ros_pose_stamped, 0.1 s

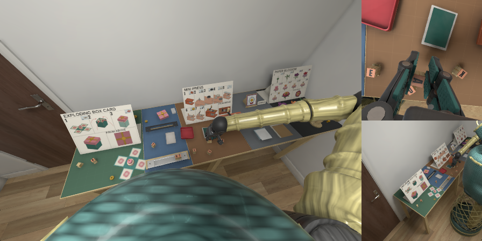R 560 -188 105, 28 3 -96, 11 -99 0, 21. Base. Camera 126 1 819, 62 1 -78, 2 -100 0
pose: {position: {x: 0.5596, y: -0.1875, z: 0.1052}, orientation: {x: -0.988, y: -0.053, z: -0.142, w: 0.009}}
gripper: {position: 0.0212}
base: {forward: 0.0000, left: 0.0000, turn_left: 0.000}

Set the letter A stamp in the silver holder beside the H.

pose: {position: {x: 0.5411, y: -0.1336, z: 0.1051}, orientation: {x: -0.964, y: -0.234, z: -0.127, w: 0.012}}
gripper: {position: 0.0164}
base: {forward: -0.0001, left: 0.0000, turn_left: 0.000}
